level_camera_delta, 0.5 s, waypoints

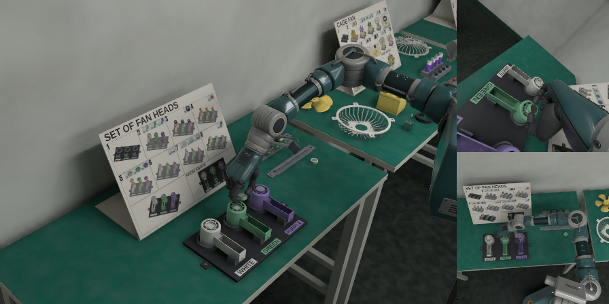R 106 940 1130, 1 100 -1, -66 -1 -75, 10, tips 17 29 107, 18 64 108, 6 45 65, -10 43 58, -21 41 53. Base. Camera 1035, 4 57 82, 100 -7 0

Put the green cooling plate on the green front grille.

R488507493500500501497t500501499i500497499m500499502r500499502l500499502 B500500500
